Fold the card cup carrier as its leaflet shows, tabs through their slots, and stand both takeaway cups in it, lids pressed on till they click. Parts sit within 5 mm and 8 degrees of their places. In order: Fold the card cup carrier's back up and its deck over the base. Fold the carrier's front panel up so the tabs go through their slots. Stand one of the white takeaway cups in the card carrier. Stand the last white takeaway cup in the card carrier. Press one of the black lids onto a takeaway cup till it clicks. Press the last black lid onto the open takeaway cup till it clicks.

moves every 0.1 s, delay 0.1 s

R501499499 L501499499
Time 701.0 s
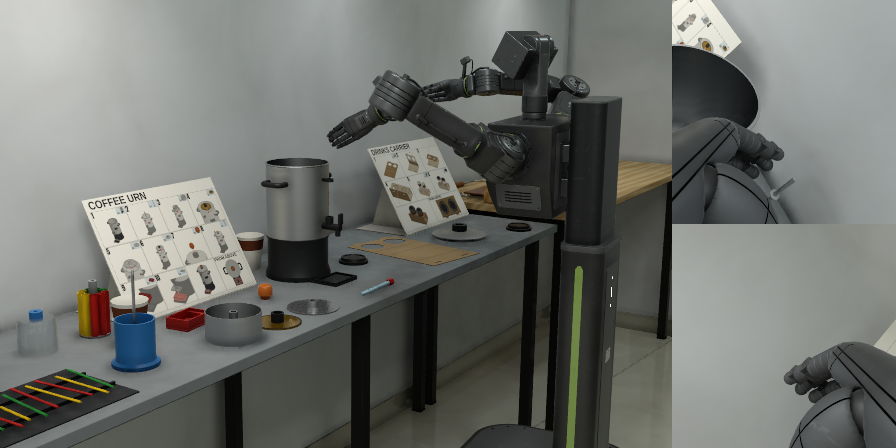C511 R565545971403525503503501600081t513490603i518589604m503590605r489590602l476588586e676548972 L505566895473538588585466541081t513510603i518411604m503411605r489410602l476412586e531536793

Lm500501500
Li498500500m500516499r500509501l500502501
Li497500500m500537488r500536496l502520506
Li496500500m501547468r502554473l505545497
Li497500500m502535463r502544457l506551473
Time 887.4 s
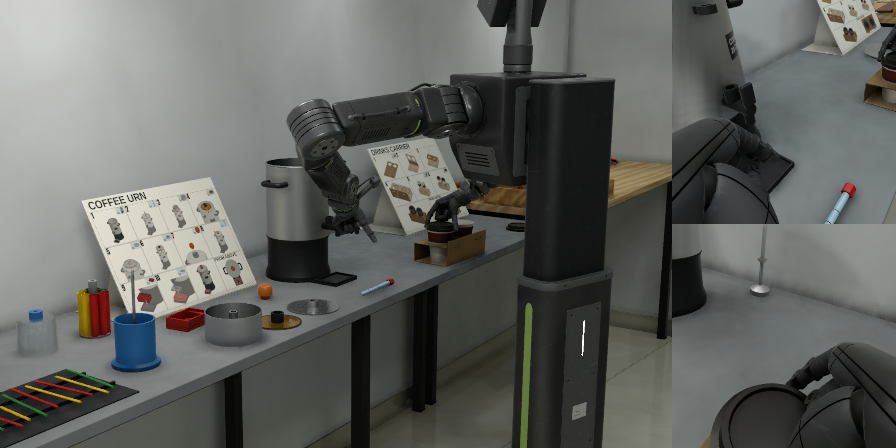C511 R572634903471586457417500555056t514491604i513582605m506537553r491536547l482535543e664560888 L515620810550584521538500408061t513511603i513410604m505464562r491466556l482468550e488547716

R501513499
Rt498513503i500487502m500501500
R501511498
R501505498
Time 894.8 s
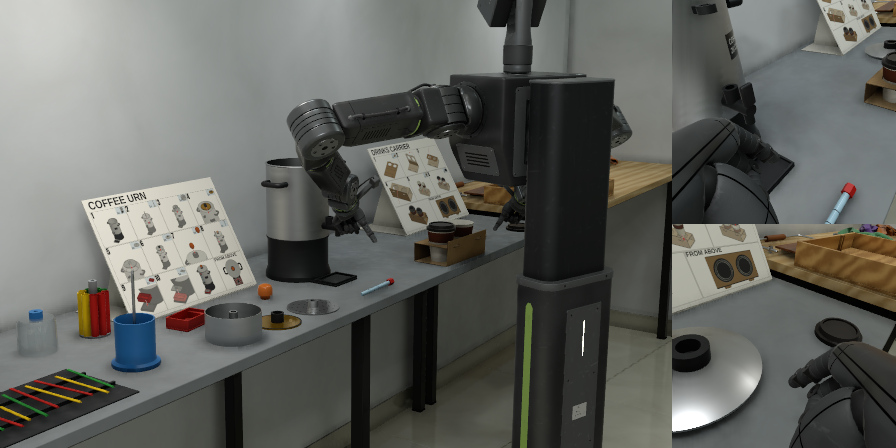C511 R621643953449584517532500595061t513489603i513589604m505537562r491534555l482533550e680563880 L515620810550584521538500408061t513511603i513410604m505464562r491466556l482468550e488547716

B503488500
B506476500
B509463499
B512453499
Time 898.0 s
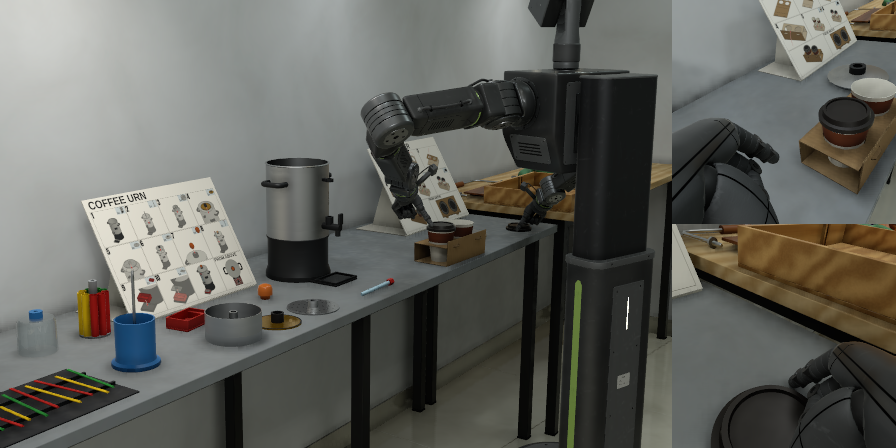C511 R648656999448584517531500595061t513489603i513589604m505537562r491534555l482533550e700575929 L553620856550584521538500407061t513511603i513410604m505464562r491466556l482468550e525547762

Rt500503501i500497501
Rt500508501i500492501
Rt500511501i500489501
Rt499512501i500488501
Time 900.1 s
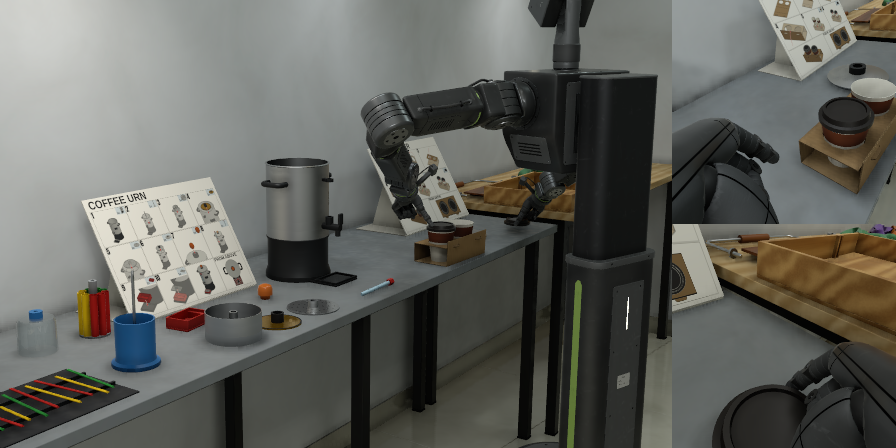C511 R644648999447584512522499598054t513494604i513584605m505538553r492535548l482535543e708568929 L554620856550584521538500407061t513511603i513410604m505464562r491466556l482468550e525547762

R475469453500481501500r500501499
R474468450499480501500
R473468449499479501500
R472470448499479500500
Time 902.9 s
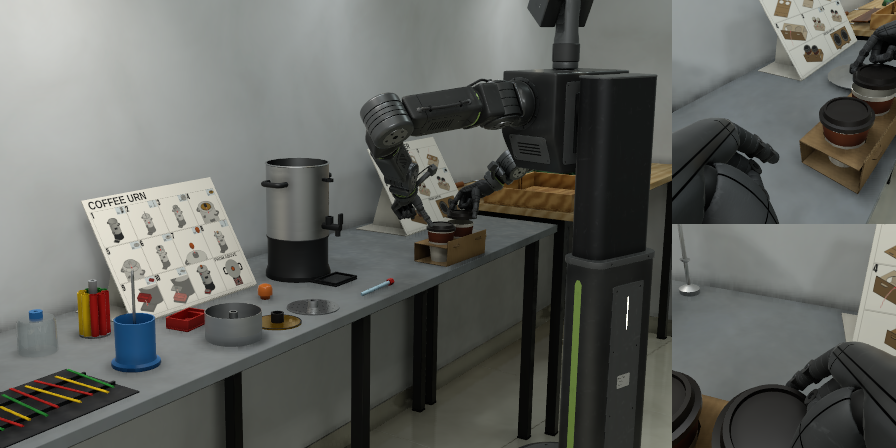C511 R589630922462584462430500571054t513494604i512584605m505538553r492536547l482535543e692567935 L553620856550584521538500407061t513511603i513410604m505464562r491466556l482468550e525547762

R500508498
R501506499e497502500
R501504500
R501503500
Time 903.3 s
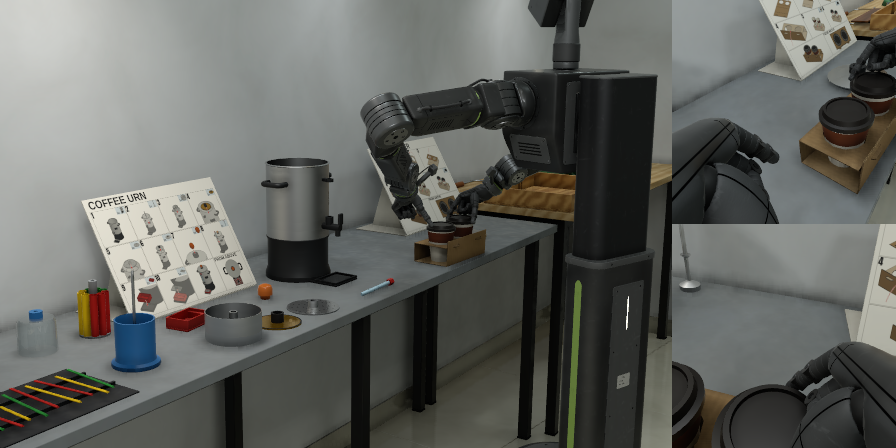C511 R588632922461584462430500571054t513494604i512584605m505538553r492536547l482535543e691569935 L553620856550584521538500407061t513511603i513410604m505464562r491466556l482468550e525547762

R501502500
hold
hold
hold
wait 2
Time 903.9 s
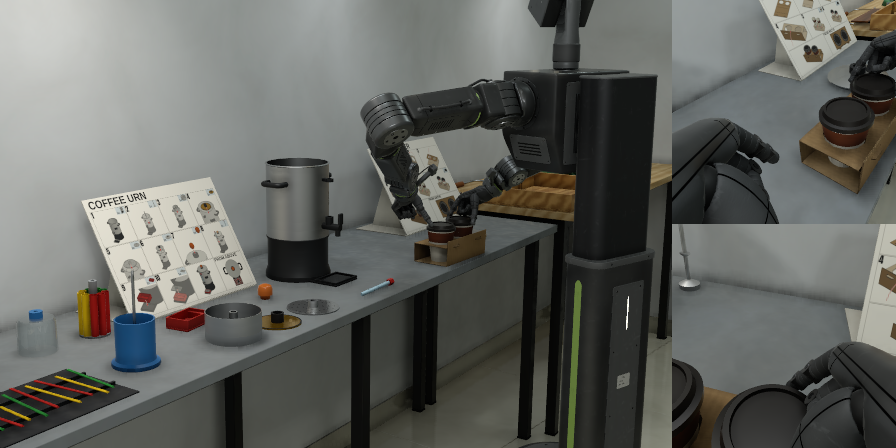C511 R589633922461584462430500571054t514494605i513584605m505538553r492536547l482535543e691569935 L553620856550584521538500407061t513511603i513410604m505464562r491466556l482468550e525547762

hold
R502500500
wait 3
R501503499t498512502
R501506499
R501509499
R501511499
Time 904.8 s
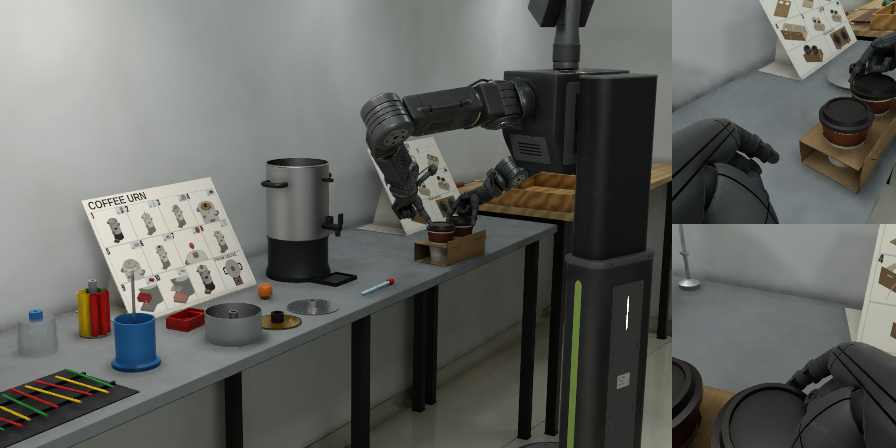C511 R588634922461584462430500571055t514494604i513584605m505538553r492536547l482535543e691569935 L553620856550584521538500407061t513511603i513410604m505464562r491466556l482468550e525547762

R501513499
R501513499
R501514499
R501512499
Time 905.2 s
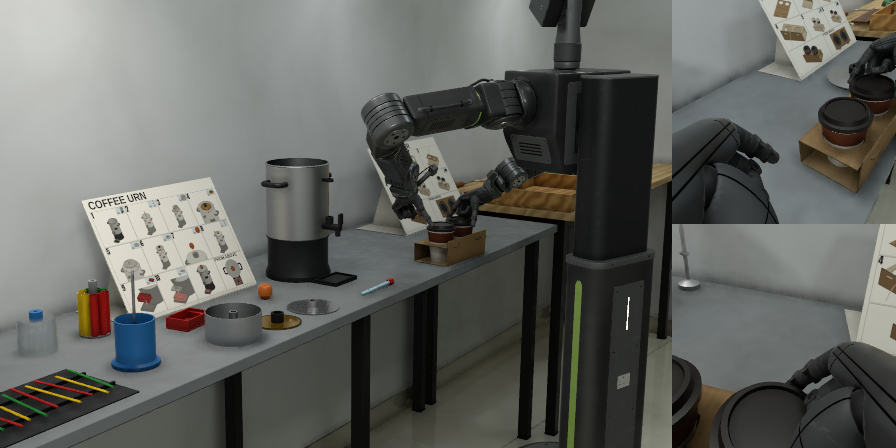C511 R588634922461584463430498571055t515493604i513584605m505537553r492536547l482535543e691570934 L554620856550584521538500407061t513511603i513410604m505464562r491466556l482468550e525547762

R501506499
R501499499
R501496499
R501493499
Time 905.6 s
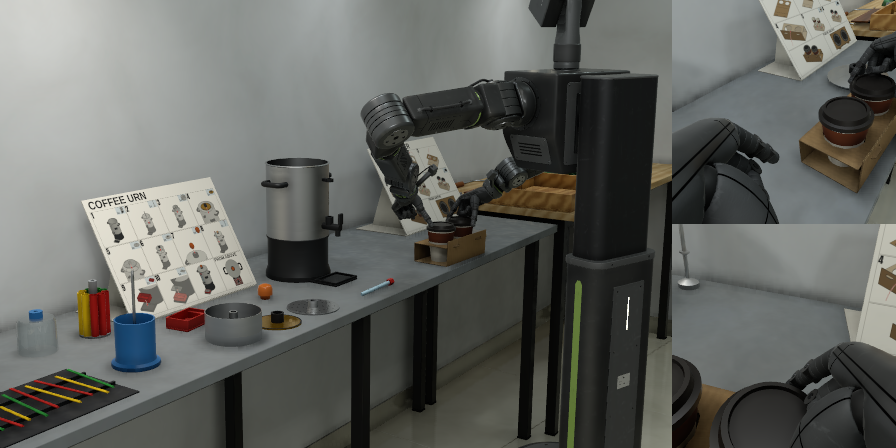C511 R588634922461584462430499571055t514493604i513584605m505538553r492536547l482535543e691570934 L553620856550584521538500407061t513511603i513410604m505464562r491466556l482468550e525547762

R502492499t499513502
R502491498
Rt502513502
R501496499
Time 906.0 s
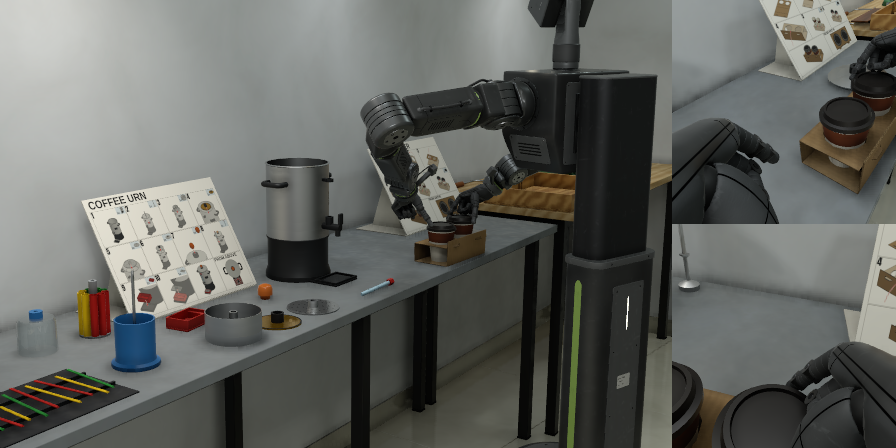C511 R589632922461584462430500571054t513494604i513584605m505538553r492536547l482535543e691568935 L553620856550584521538500407061t513511603i513410604m505464562r491466556l482468550e525547762

hold
hold
hold
R501503499
R501506499
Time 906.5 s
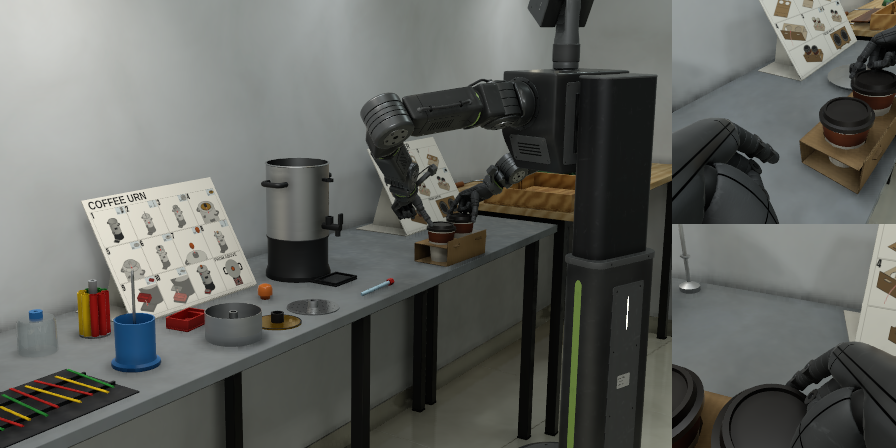C511 R589631922461584462430500571054t514494604i512584605m505538553r492536547l482535543e691568935 L553620856550584521538500407061t513511603i513410604m505464562r491466556l482468550e525547762

R500507500
R500505500t500509502i500491502
Rt500503501i500497501
Rt500499500i500501500
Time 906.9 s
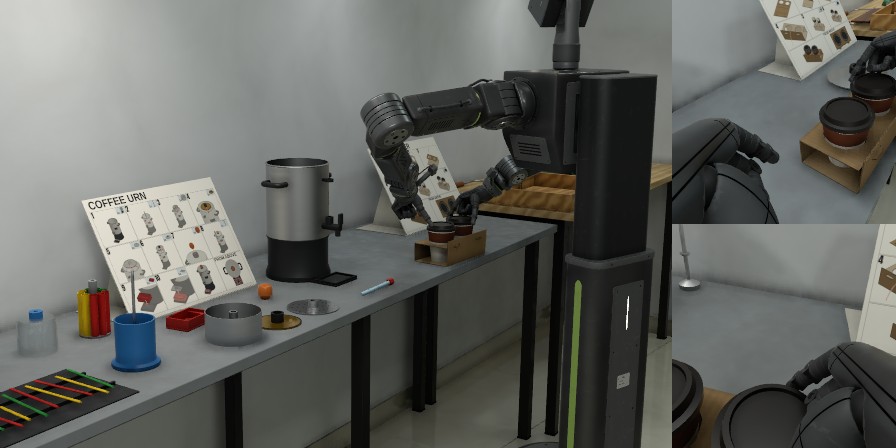C511 R588633922461584462430500571055t514494604i512584605m505538553r492536547l482535543e691569934 L553620856550584521538500407061t513511603i513410604m505464562r491466556l482468550e525547762

Rt500499500
Rt500499500i500501500
Rt500498499i500502499
Rt500497499i500503499
Ri500504499
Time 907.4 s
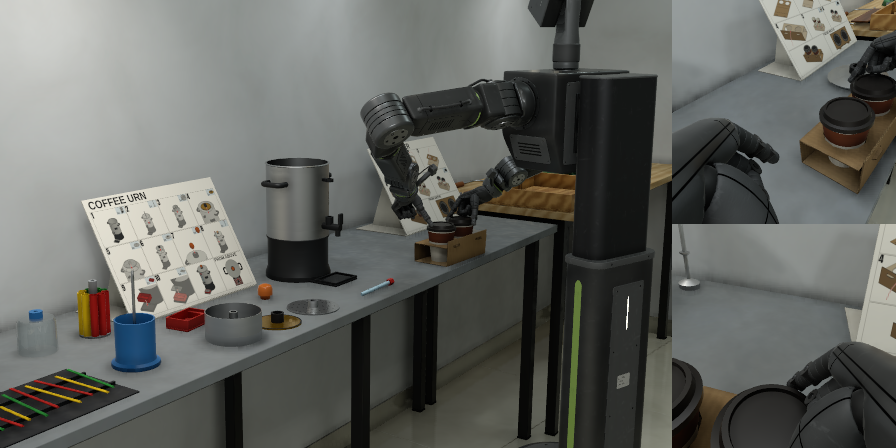C511 R588634922461584462430500571059t514490604i512586605m505538553r492536547l482535543e691569934 L553620856550584521538500407061t513511603i513410604m505464562r491466556l482468550e525547762

hold
Rt499500500m500499504r500498502l500498502
Ri500501500m500500505r500498505l500498505
Rm500500505r500499505l500499503
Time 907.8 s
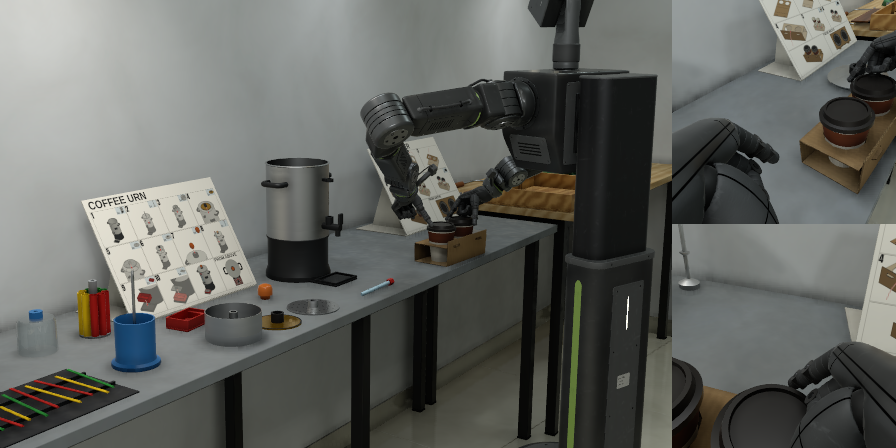C511 R588634922461584462430500571061t514489603i512588604m505537556r492534549l482533545e691569934 L553620856550584521538500407061t513511603i513410604m505464562r491466556l482468550e525547762

Rm500500505r500500503l501500502
Rm500499504r500500502l501500501
Rm500499503r500500502
Rt499500500m500500502l500500501
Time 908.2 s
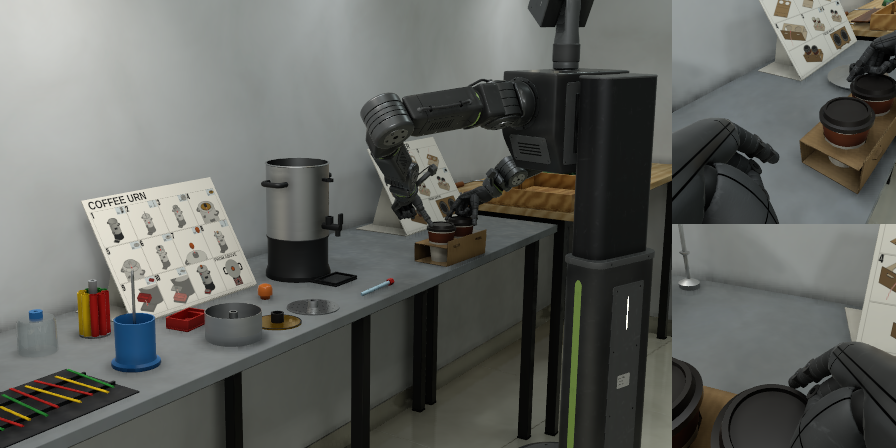C511 R588634922461584462430500571061t513489603i512589604m505536561r492534553l482533547e691569934 L553620856550584521538500407061t513511603i513410604m505464562r491466556l482468550e525547762

Rr500500502l500500501
Rl500500501
Rl500500501
R503494501l500500502
R507485504e505485504
R514475507
R522467510
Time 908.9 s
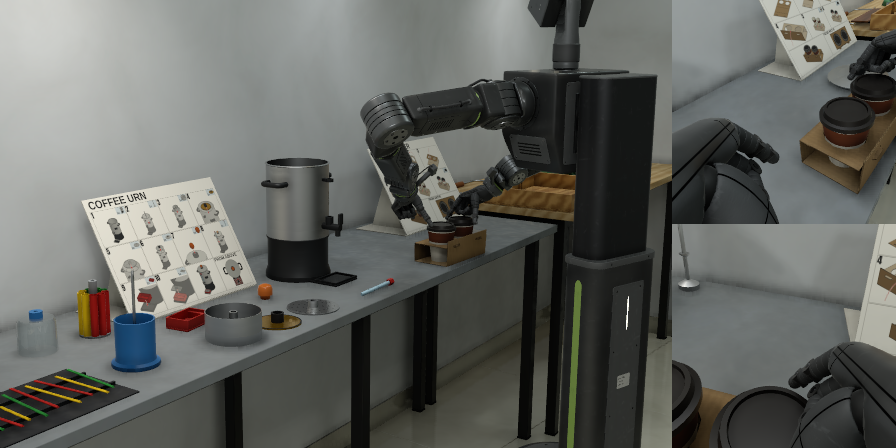C511 R590631923461584462430500571061t513489603i512589604m505537562r492534555l482533550e693566935 L553620856550584521538500407061t513511603i513410604m505464562r491466556l482468550e525547762

R532464511
R542465510
R548467509
R551469509
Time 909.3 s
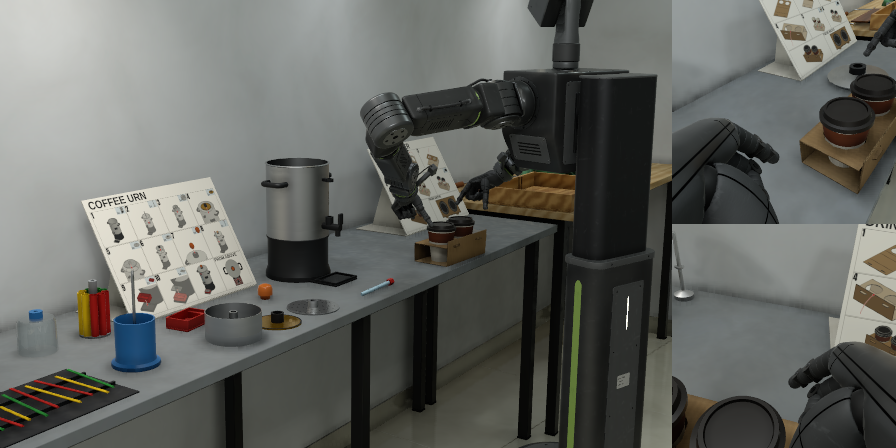C511 R600620927461584462430500571061t513489603i512589604m505537562r492534555l482533550e706556934 L553620856551584521538500407061t513511603i513410604m505464562r491466556l482468550e525547762

R543474507
R527484504
R513493501
hold
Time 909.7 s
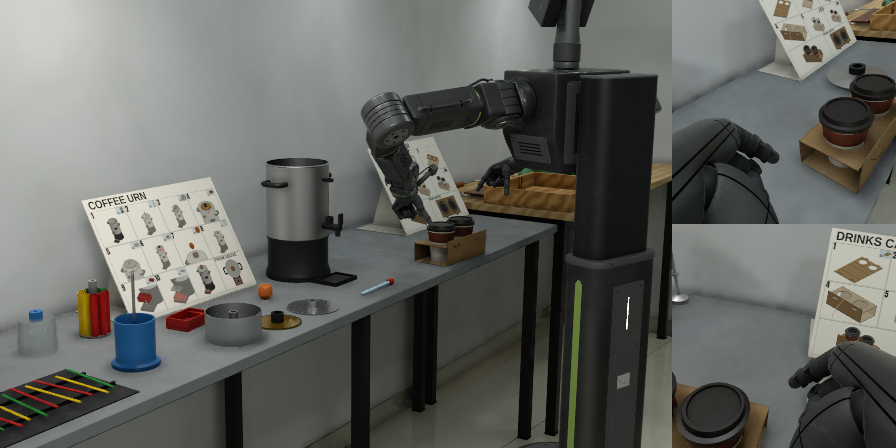C511 R612613929461584462430500571061t513489603i512589604m505537562r492534555l482533550e716550929 L554620856550584521538500407061t513511603i513410604m505464562r491466556l482468550e525547762

hold
hold
R501499499
hold
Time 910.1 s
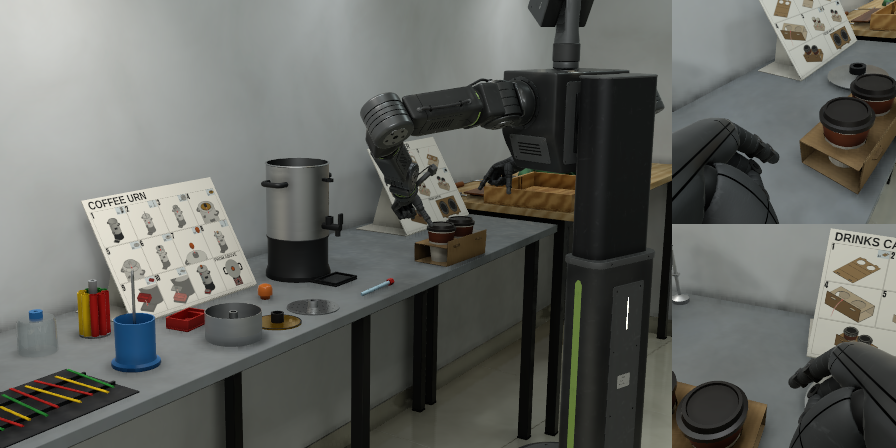C511 R613612929461584462430500571061t513489603i512589604m505537562r492534555l482533550e717549929 L553620856550584521538500407061t513511603i513410604m505464562r491466556l482468550e525547762

hold
hold
hold
hold
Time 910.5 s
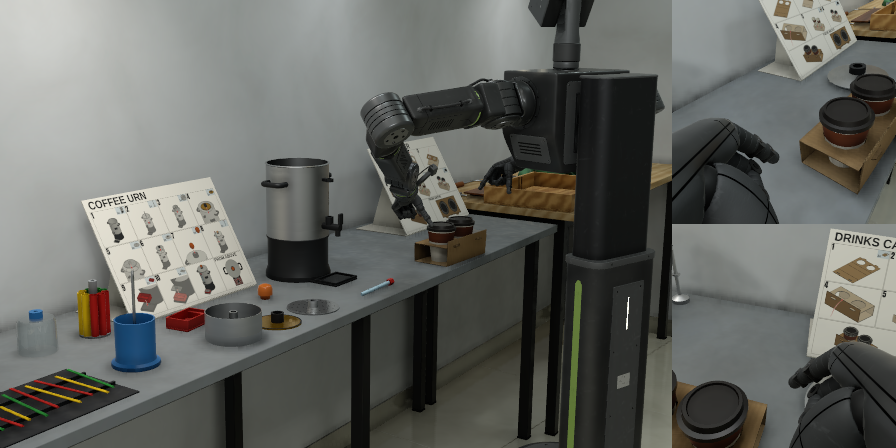C511 R613612929461584462430500571061t513489603i512589604m505537562r492534555l482533550e717549929 L553620856550584521538500407061t513511603i513410604m505464562r491466556l482468550e525547762

hold
hold
hold
hold
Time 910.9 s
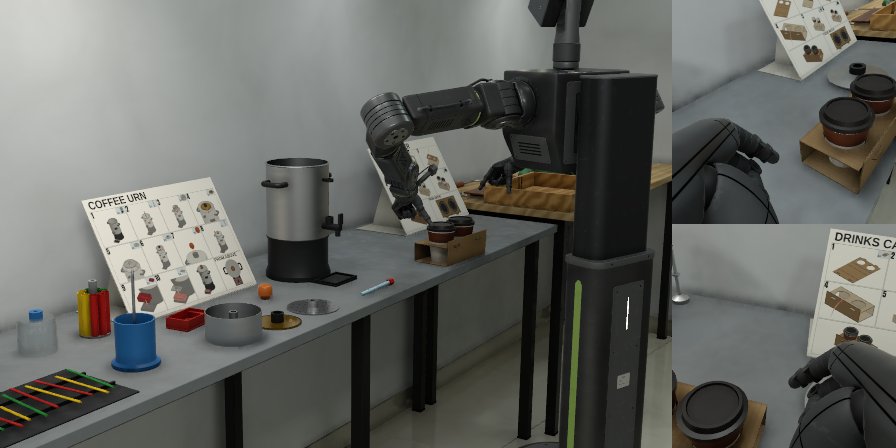C511 R613612929461584462430500571061t513489603i512589604m505537562r492534555l482533550e717549929 L553620856550584521538500407061t513511603i513410604m505464562r491466556l482468550e525547762

done
